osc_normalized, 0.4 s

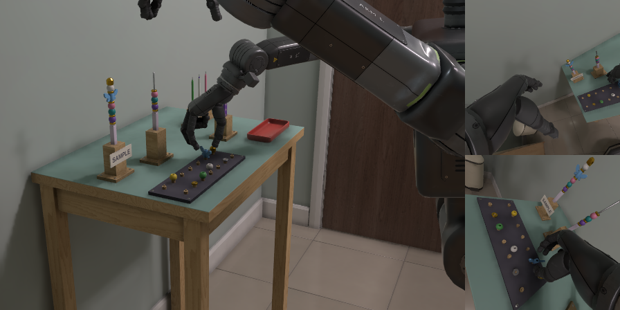R 548 -212 43, 0 0 -100, 88 47 0, 31, tips 15 24 125, 24 69 125, 6 70 125, -10 40 66, -22 39 60. L 501 53 377, 0 0 -100, -100 0 0, 96, tips 15 12 123, 21 -106 124, 4 -106 125, -13 -107 122, -28 -104 102. Camera 155 1012 507, 24 -90 -36, -96 -26 1

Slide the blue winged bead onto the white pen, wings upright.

[-0.003, -0.003, -0.085, 0.000, 0.000, 0.000, 0.36, 0.000, 0.000, 0.000, 0.000, 0.000, 0.000, 0.000, 0.000, 0.000, 0.000, 0.000, 0.000, 0.000, 0.000, 0.000, 0.000, 0.000, 0.000, 0.000, 0.000, 0.000, -1.00, 0.000, 0.000, 0.000, 0.000, 0.000, 0.000, 0.000, 0.000, 0.000, 0.000, 0.000, 0.000, 0.000, 0.000, 0.000]
